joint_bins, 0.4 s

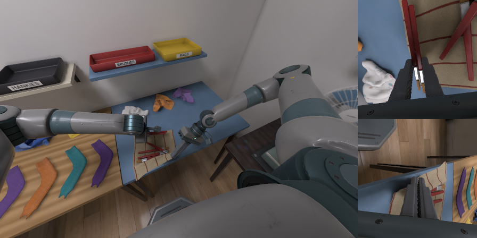R joints 85 56 -124 130 94 -22 -117, 378 -108 57, -11 71 -69, 18 70 69, 2. L joints 85 18 -109 117 48 -75 3, 562 -11 61, 43 -12 -89, -85 27 -45, 19. Torso joints 708. Base. Head -23 49. Camera 127 -31 650, 60 -25 -76, -38 -92 0

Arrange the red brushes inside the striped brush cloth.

128 128 128 128 128 128 128 0 107 129 115 140 54 111 161 24 128 128 128 128 128 128
